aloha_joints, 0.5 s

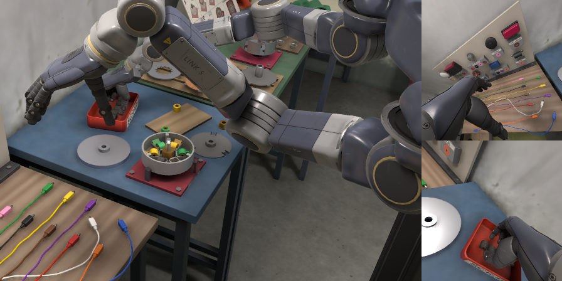R joints 51 75 -102 50 81 -34 8, 648 -413 42, 0 0 -100, 100 -5 0, 18, tips 15 24 124, 16 70 126, 6 44 73, -10 40 65, -22 40 57. L joints -43 75 40 81 -48 -98 -13, 590 66 337, 0 0 -100, -100 0 0, 96, tips 15 12 123, 21 -106 124, 4 -106 125, -13 -107 122, -28 -104 102. Torso joints 622. Base. Camera 351 742 803, 1 -81 -58, -99 -8 9
[-0.759, 1.312, 0.692, 1.410, -0.844, -1.712, -0.221, 1.00, 0.015, 0.012, 0.123, 0.021, -0.106, 0.124, 0.004, -0.106, 0.125, -0.013, -0.107, 0.122, -0.028, -0.104, 0.102, 0.892, 1.304, -1.781, 0.879, 1.405, -0.597, 0.136, 0.18, 0.015, 0.024, 0.124, 0.016, 0.070, 0.126, 0.006, 0.044, 0.073, -0.010, 0.040, 0.065, -0.022, 0.040, 0.057, 0.622, 0.000, 0.000, 0.000]

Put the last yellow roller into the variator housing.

[-0.758, 1.311, 0.692, 1.408, -0.843, -1.710, -0.221, 1.00, 0.015, 0.012, 0.123, 0.021, -0.106, 0.124, 0.004, -0.106, 0.125, -0.013, -0.107, 0.122, -0.028, -0.104, 0.102, 1.144, 1.296, -1.614, 0.991, 1.737, -0.831, -0.648, 0.18, 0.015, 0.025, 0.124, 0.015, 0.070, 0.125, 0.006, 0.044, 0.074, -0.010, 0.040, 0.065, -0.021, 0.040, 0.059, 0.622, 0.000, 0.000, 0.000]
